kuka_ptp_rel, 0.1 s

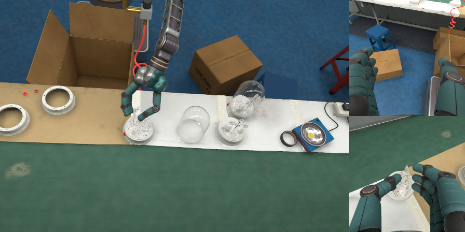R joints 39 68 -86 58 45 38 123, 210 -1209 906, -36 -62 -69, -89 45 6, 34, tips 0 -32 232, 37 30 234, 0 30 234, -37 29 234. L joints 3 39 -9 123 81 45 -69, 614 -24 894, 22 -83 -52, -96 -28 3, 202, tips 0 120 232, 37 -117 234, 0 -117 234, -37 -117 234. Torso joints 25. Camera 172 -1896 2091, 16 49 -86, 99 -4 16

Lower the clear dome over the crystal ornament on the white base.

R: PTP_REL {A1 -0.12, A2 -0.06, A3 0.00, A4 0.19, A5 -0.01, A6 -0.06, A7 -0.07}
R: GRIP(35.0)
